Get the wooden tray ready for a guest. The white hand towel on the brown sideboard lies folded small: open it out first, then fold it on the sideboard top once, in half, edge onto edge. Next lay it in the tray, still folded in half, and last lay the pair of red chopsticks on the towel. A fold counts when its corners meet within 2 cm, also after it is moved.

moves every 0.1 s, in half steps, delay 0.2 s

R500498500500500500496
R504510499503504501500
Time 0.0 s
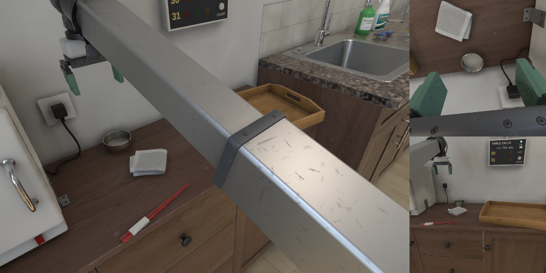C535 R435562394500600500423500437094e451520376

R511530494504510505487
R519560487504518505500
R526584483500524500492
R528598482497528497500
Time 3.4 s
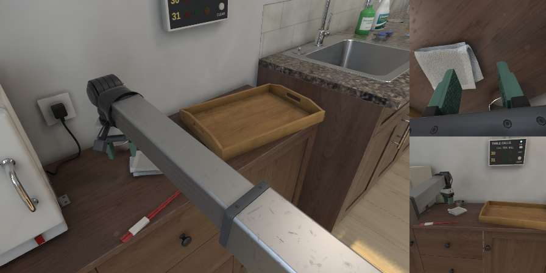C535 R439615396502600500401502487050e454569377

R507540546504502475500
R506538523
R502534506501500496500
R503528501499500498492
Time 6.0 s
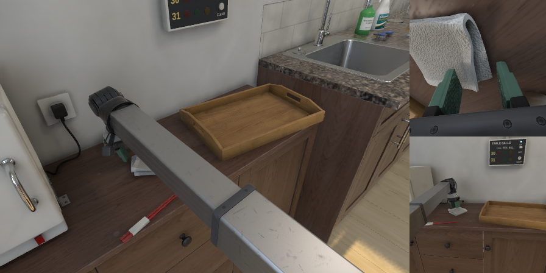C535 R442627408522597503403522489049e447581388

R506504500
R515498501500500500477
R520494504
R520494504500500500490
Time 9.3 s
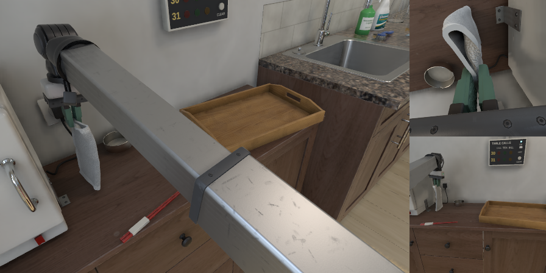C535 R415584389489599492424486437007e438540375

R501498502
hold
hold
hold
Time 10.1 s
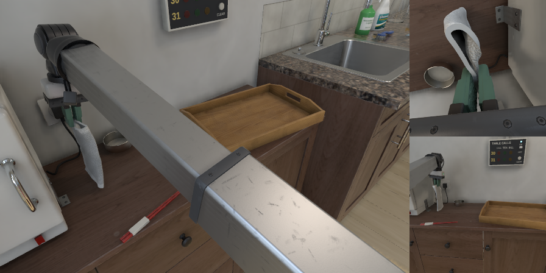C535 R415584389489599491423486437007e438540375

hold
hold
hold
hold
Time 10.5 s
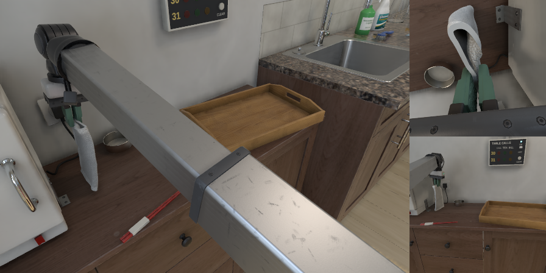C535 R415584389489599491423486437007e438540375

hold
hold
hold
hold
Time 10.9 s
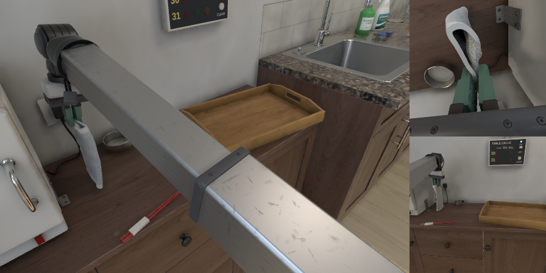C535 R415584389489599491423486437007e438540375

hold
hold
hold
hold
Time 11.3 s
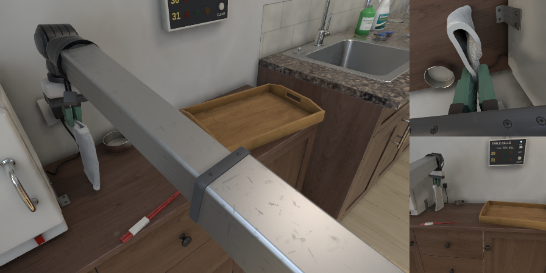C535 R415584389489599491423486437007e438540375

hold
hold
hold
hold
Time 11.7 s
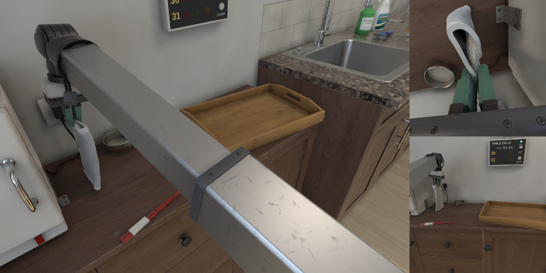C535 R415584389489599491423486437007e438540375

hold
hold
hold
hold
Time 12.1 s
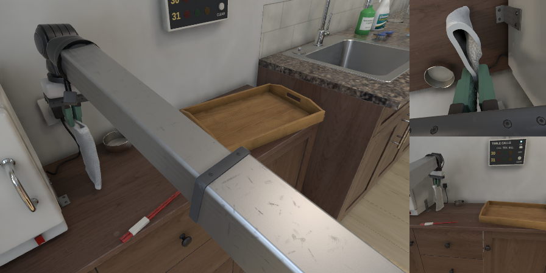C535 R415584389489599491423486437007e438540375

hold
hold
hold
hold
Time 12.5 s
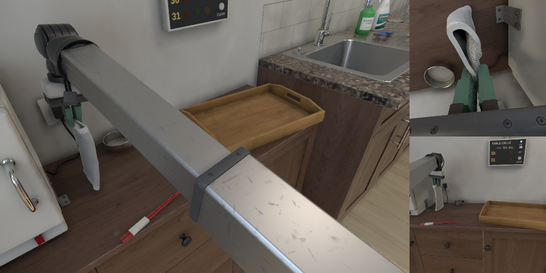C535 R415584389489599491423486437007e438540375

hold
hold
hold
hold
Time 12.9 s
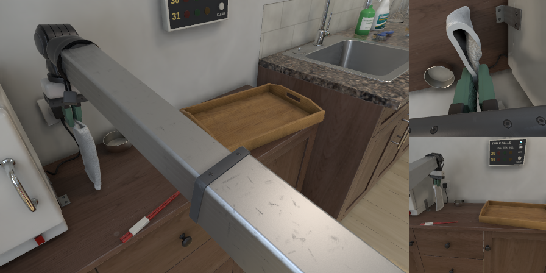C535 R415584389489599491423486437007e438540375

hold
R515514512
R529530524
R545546538
R550552542
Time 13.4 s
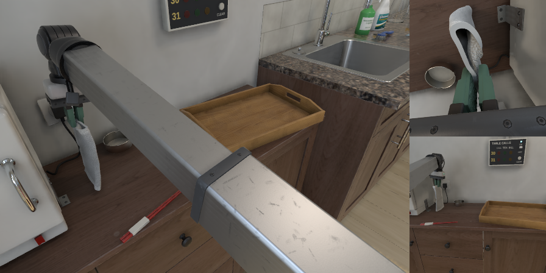C535 R417586390489599491423486437007e438541376

R553556545
R553556545
R553558545
R553556545
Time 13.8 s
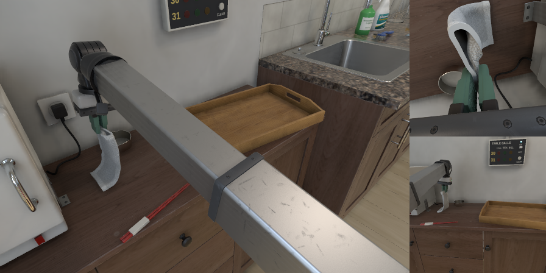C535 R427597398489599491424486437007e447551383

R556556546
R553556545
R553558545
R553556545
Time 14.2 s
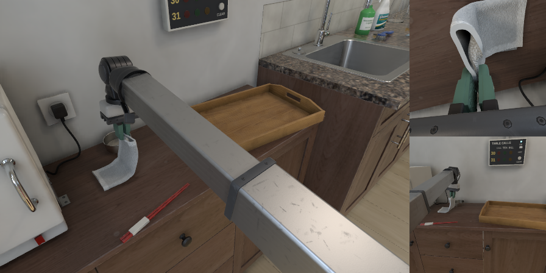C535 R438609407489599491424486437007e457562391

R553556545
R553556545
R548548543
R545540538
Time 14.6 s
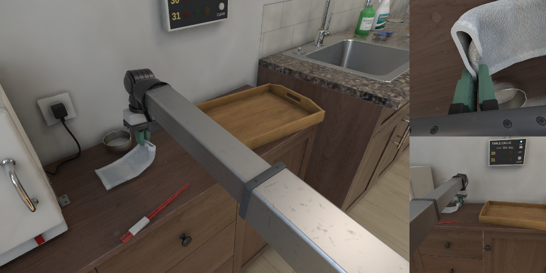C535 R449620416489599491423486437007e467573399

R539530533
R532520525
R518510515
hold
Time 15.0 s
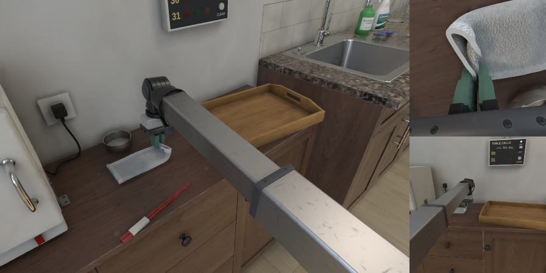C535 R457629424489599491424486437007e476581406

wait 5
R499498498
hold
hold
hold
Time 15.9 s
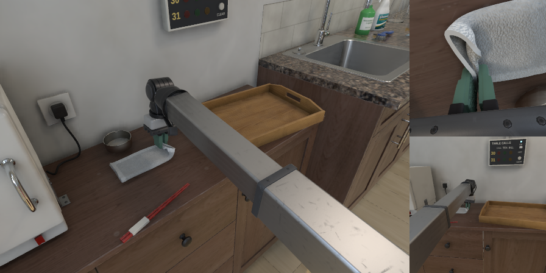C535 R459629425489599491424486437007e478582408

R500498500500500500509
hold
R500496500
hold
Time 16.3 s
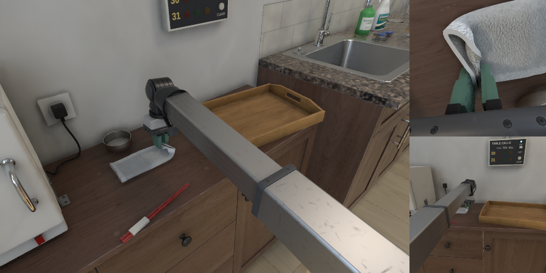C535 R459629425489599491423486437016e478582407

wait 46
R500498500500500500516
hold
R503484501
R505462502
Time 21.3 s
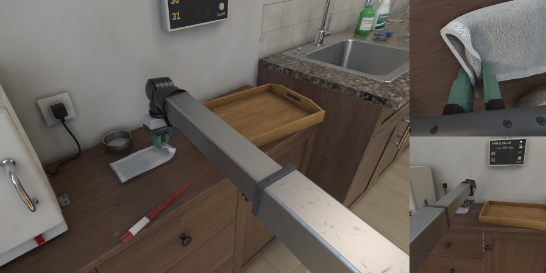C535 R459629425489599491424486437016e478582407

R506444504500488500500
R504442507502468499500
R503452508506448498505
R499466504506434500500
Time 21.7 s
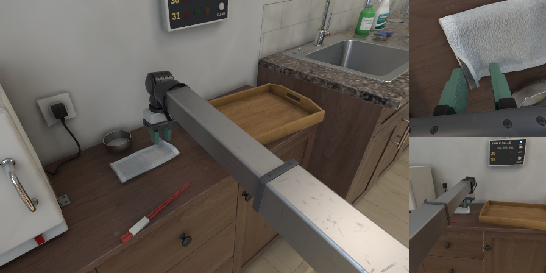C535 R460623425489599491425486435032e478576408

R499476503506428500503
R499480504508426499500
R499480504508426499500
R499482503506428500500
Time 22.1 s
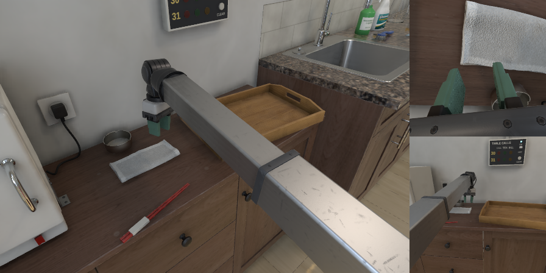C535 R460616426493599491458489410040e477569409

R499482503506428500505
R497482503508426499500
R498480505508426499503
R498480505508428499500
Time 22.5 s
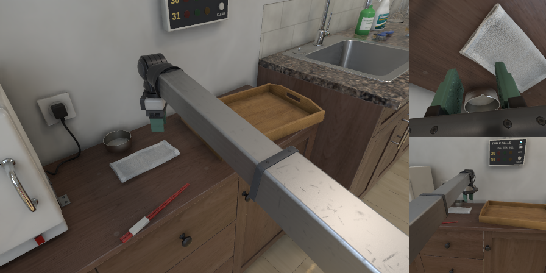C535 R460612427497600494507494400045e475566409

R499482503506438500500
R499486503504452499500
R499490503502470499500
hold
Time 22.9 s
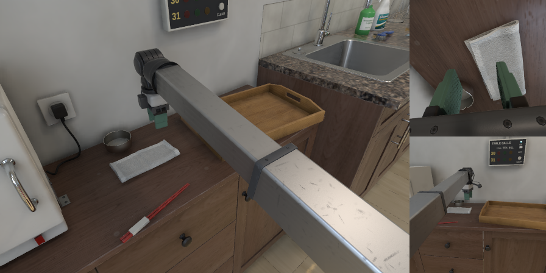C535 R459609428499600499553499415048e473563407

hold
hold
R488510489
R471524478500500500495
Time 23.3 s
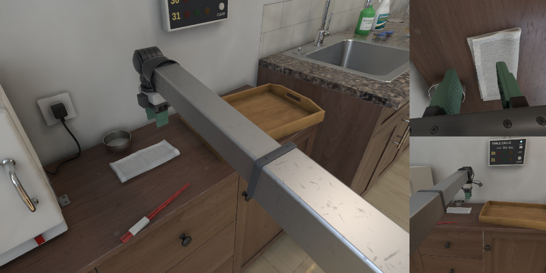C535 R459608428500600500564500423048e473562407

R452540464
R442550459502500499495
R438556456
R441558457500500500500
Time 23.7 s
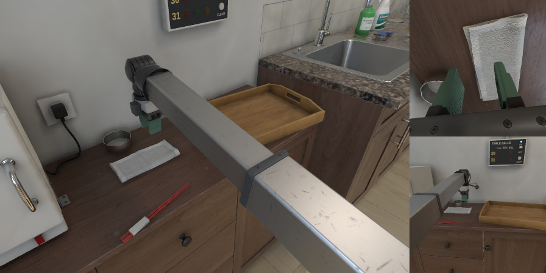C535 R452613423500600500564500423039e468566404

R461550471
R480544486
R494538496
R499532498500500500494
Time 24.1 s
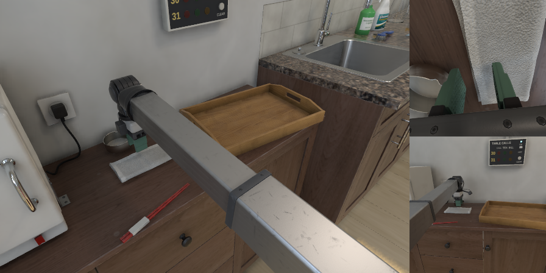C535 R443625416500600500564500423039e458576396

R504516494
R509504490500500500481
R511498488
R511498490500500500490
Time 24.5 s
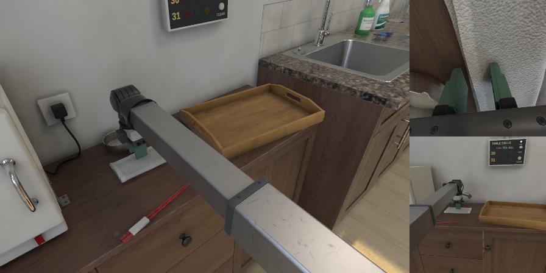C535 R442630415500600500564500423021e457583395

R509498490
R506498494500500500497
R502498495500500500495
hold
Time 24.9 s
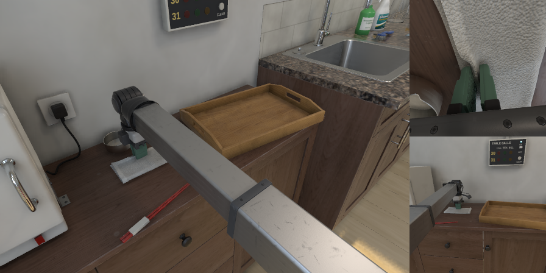C535 R444630413500600500564500423005e459583393

hold
hold
R501498502500500500490
hold
hold
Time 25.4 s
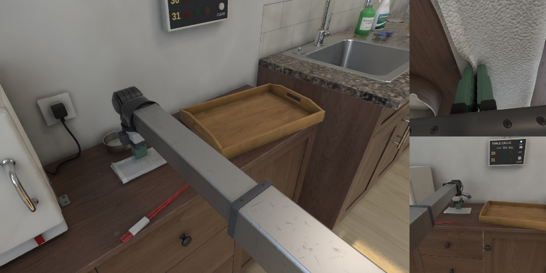C535 R444630412500600500564500423004e460583392

hold
R511476488504500505500
R523456473509500508500
R541448452515500512500
R551458440518500515500
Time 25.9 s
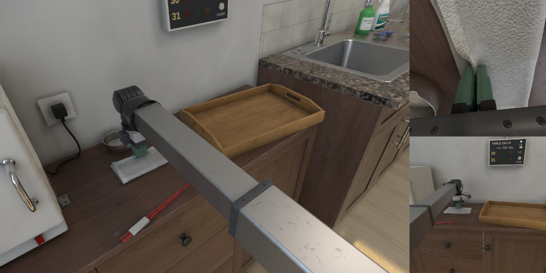C535 R446628411498600502564502423004e460582392

R559474431521500518500
R560490429521500518500
R558510429521500518500
R556526434518500517500
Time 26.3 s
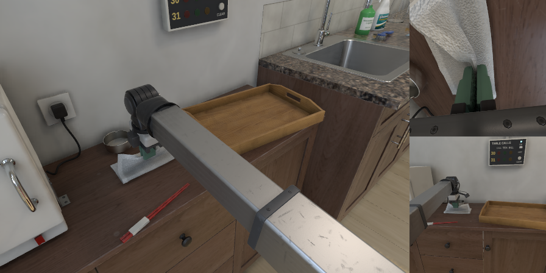C535 R456621399488598514562519424004e474575375

R545536447513500513500
R536536458508500506500
R529528467
R526514470
